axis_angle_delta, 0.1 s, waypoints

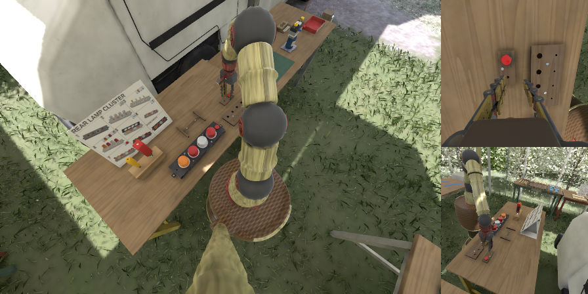R 564 -315 88, -1 1 -100, -97 -23 1, 42. Base. Camera 25 152 897, 31 -24 -92, -60 -80 0

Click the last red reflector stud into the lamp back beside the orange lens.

position: 3.3 -4.6 -1.7; rotation: -0.83 -0.44 -0.34 1.1
base: 0.1 0.0 0.0
